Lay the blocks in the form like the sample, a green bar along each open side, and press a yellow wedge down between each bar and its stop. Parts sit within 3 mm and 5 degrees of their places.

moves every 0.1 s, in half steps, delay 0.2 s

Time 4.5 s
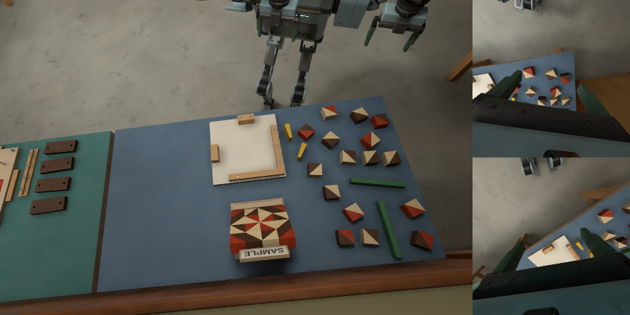C566 R518660435500600499595500470110e458635474 L607662416499600500595501470110e660630467

hold
R492502501
R480506504
R459514510
R436522516
R414528520
R400534522e409530537
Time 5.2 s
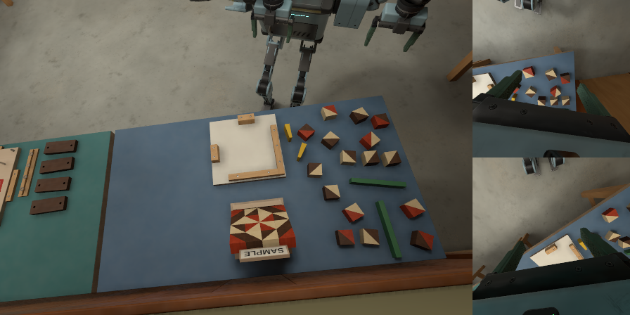C566 R510663437500600499595500470110e449637476 L607662416499600500595501470110e660630467

R393536526502500500500e407532548
R391536526e412538551
R393534526e418542554
R393534526e425540559
R391536526e430542564
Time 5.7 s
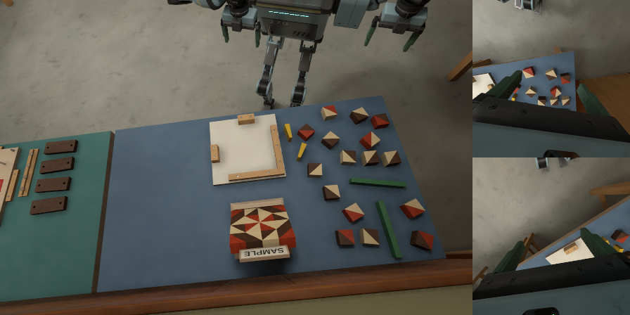C566 R481673444501600499595499469110e425647489 L607662416499600500595501470110e660630467

R391536526e439540566
R393536524
R395536524
R393536526
R391536526
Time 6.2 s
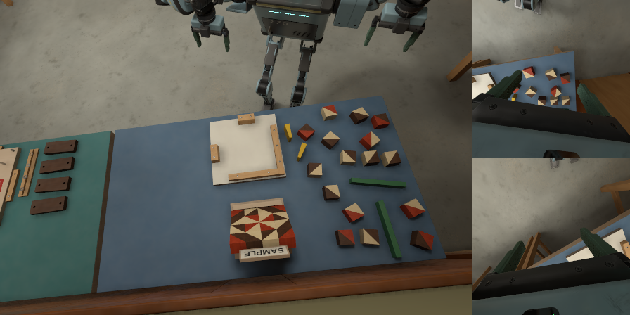C566 R452683451500600499595499469110e409659508 L607662416499600500595501470110e660630467

R400532522e473532564
R412528520e482522554
R432522515e489514539
R455516510
R478508504
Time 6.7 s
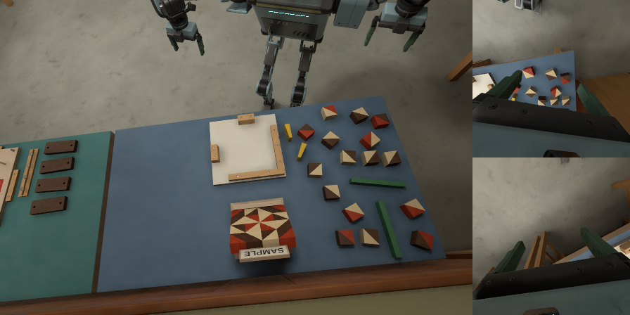C566 R426691457500600499595500469110e402667524 L607662416499600500595501470110e660630467

R492502501
hold
hold
hold
B503500500
B510500501
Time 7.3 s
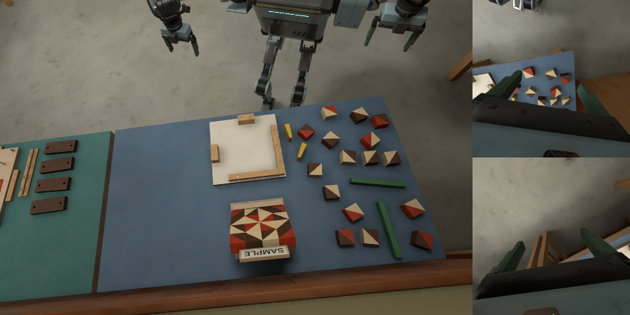C566 R423692458500600499595500469110e402668526 L607662416499600500595501470110e660630467

R500502498502500500500 B521499501
B532499502
B541499502
R499502494 B549499503
B556498503
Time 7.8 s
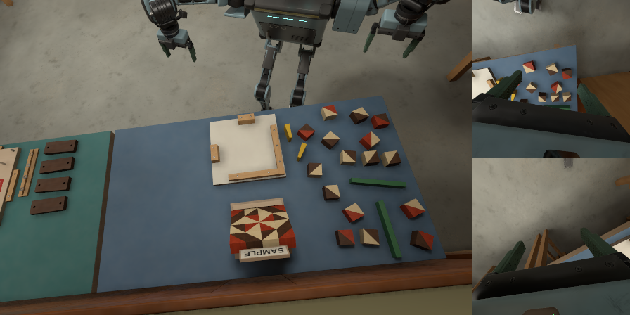C566 R420692445500600500595500470110e398668512 L604662404499600500596501471110e656630455

B562498504
B565498504
B566498504
B566498504
B565498504
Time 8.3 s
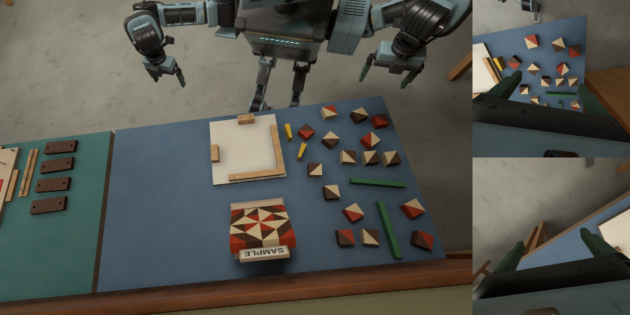C566 R410692411500600500596500471110e387668478 L594662372499600500596501472110e646630425

B562498503
R500500500 B557498503
B550499503
B542499503
B534499502
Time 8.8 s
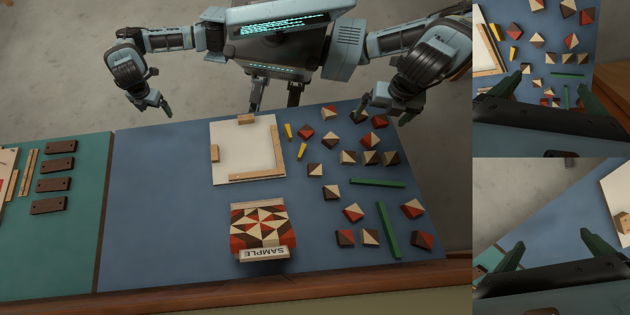C566 R400692378500600500596500472110e377668445 L586662342499600500596501473110e637630395

B524499501
B514500501
hold
hold
hold
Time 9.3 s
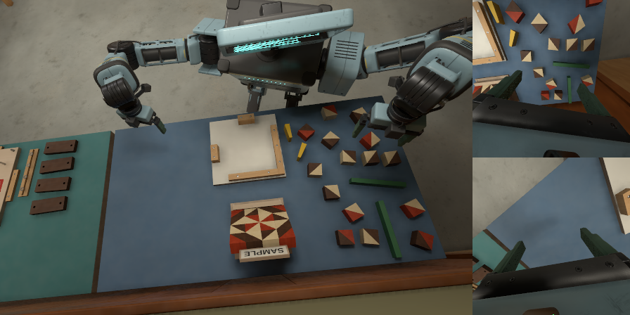C566 R398692367500600500596500473110e374668433 L583662331499600500596501474110e634630385

hold
hold
hold
hold
L506506491498500500460
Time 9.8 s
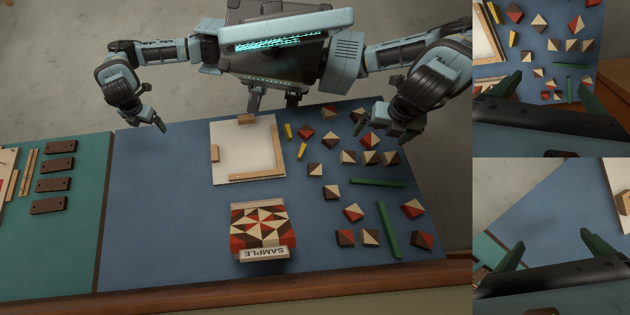C566 R398692367500600500596500473110e374668434 L583662332499600500596501474110e634630385

L516516479496502501460
L531532460494504501460
L544546441492504501465
L556556427491504504500
L560562418489506504500
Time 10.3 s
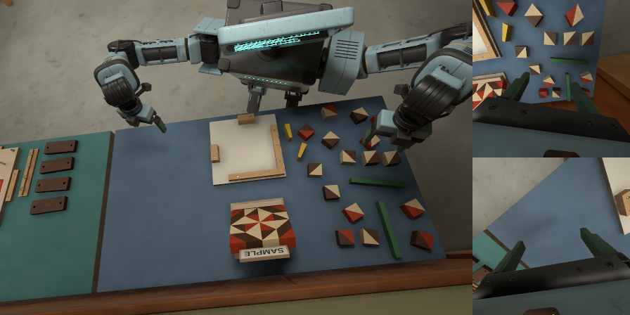C566 R398692367500600500596500473110e374668434 L589669324498600496596500472067e637635383

L565566413488506502500
L565566413488506502500
L563566413486506503500
L563566413487504505500
L563566411489504504500
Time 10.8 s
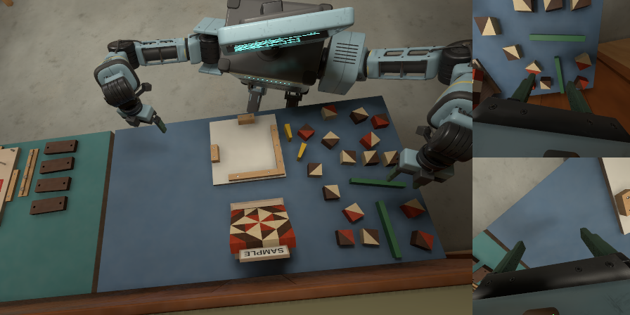C566 R398692367500600500596500473110e374668434 L606687301494599486594501467061e640646377

L563566411488506502500
L561566411486506503500
L561564413487506505500
L557560420489504504500
L546552430492504501500
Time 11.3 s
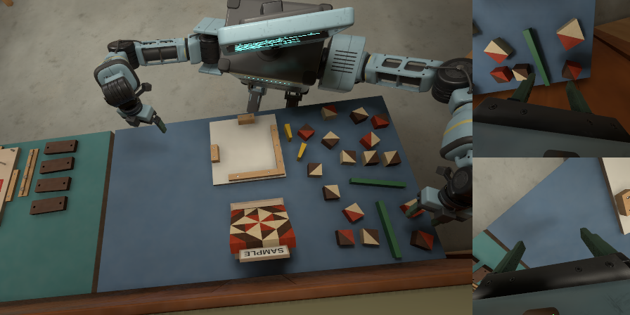C566 R398692367500600500596500473110e374668434 L624705277490597477593501462061e637653366

L529542450494502501500
L517534468
L507522484
L501512496498500500500
L498504498
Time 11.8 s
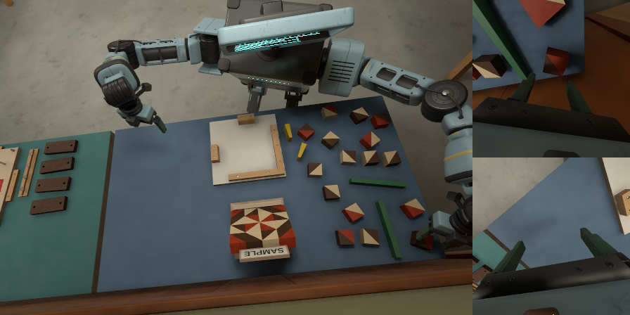C566 R398692367500600500596500473110e374668434 L632716266489596473592500461061e631659357

hold
hold
L500500500
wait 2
L503520504
L505538507
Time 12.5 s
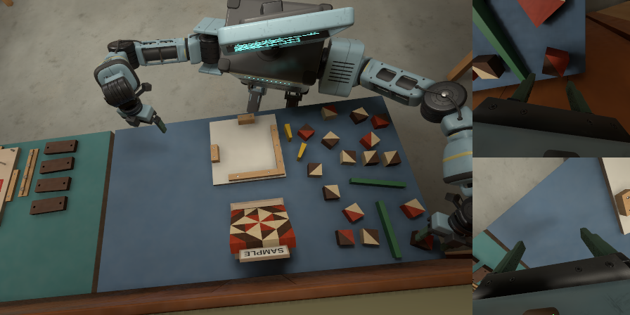C566 R398692367500600500596500473110e374668434 L632717266488596473592500461061e631660357

L505546507502500502500
L505542505
L503526504
L500510502500500500460
L500502500500500500460
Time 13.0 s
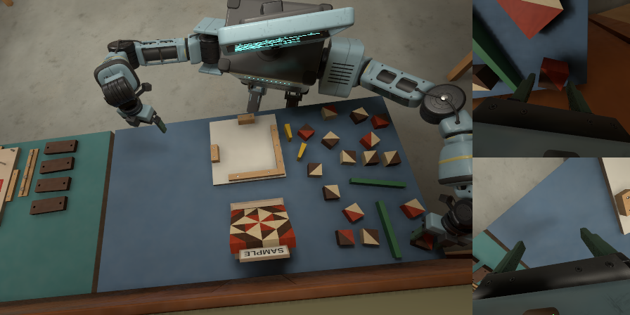C566 R398692367500600500596500473110e374668434 L633727267488596474592501461061e633663357

L500500500500500500460
L500500500500500500490
L500498500500500500490
L500482500500500500490
L500462500
L496436501500502500500
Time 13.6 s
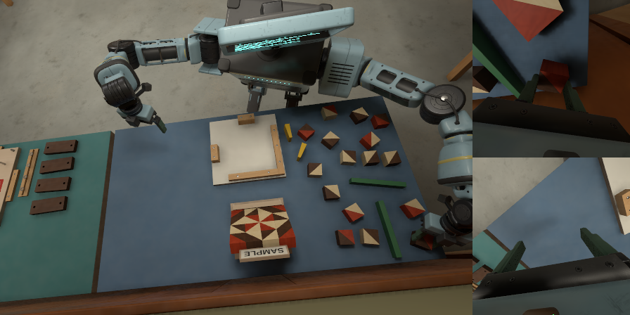C566 R398692367500600500596500473110e374668434 L633727267488596474592501461047e633663357

L491420506500504500500
L472426515500508500500
L452448529500514500500
L429474544500520500500
L409492556500526500500
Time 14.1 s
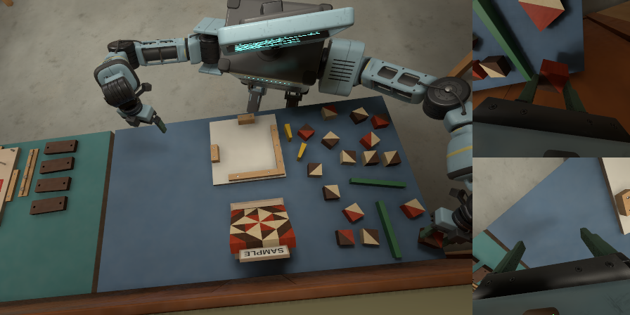C566 R398692367500600500596500473110e374668434 L629710270487596474590501457047e634656361

L397500562502528500500
L394502562502526500500
L392502563502526500500
L390502565500528502500
L390500565500528502500
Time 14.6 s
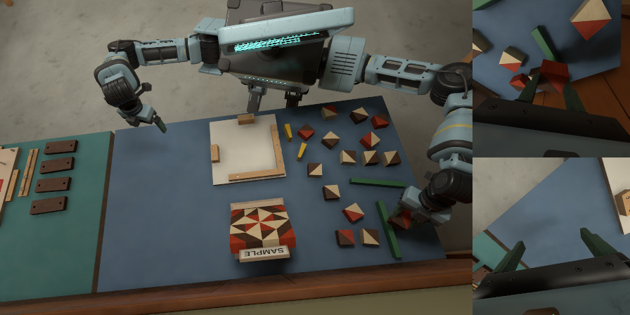C566 R398692367500600500596500473110e374668434 L603708285482596477578500437047e639654369

L392500563502526502500
L392500563502528502500
L392504565502528500500
L392502563500526500500
L392502563500526502500
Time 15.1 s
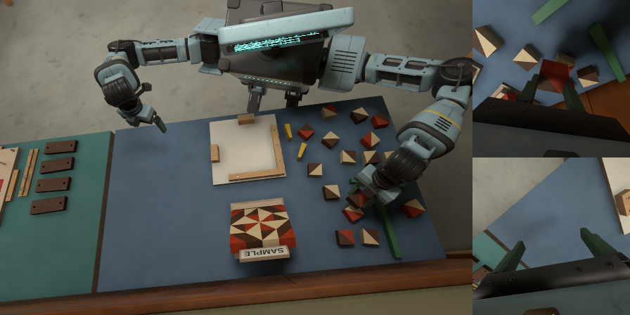C566 R398692367500600500596500473110e374668434 L573707302476596483559500419047e636649368

L392500565500528502500
L392502565502528502500
L392502563502526502500
L392500563500526502500
L392500563500528500500
